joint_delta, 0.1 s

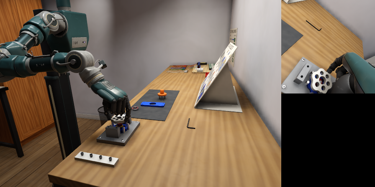R joints 17 61 -17 93 56 -56 12, 549 -401 62, -1 2 -100, 100 2 -1, 31, tips 16 15 124, 15 77 125, 6 45 62, -11 42 56, -22 42 51. Torso joints 710. Base. Camera 832 -896 318, -35 89 -30, 94 35 -6

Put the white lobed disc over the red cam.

R499497498495499504496485t501515498i501485497m500500500r500500500l501499501 B500500500
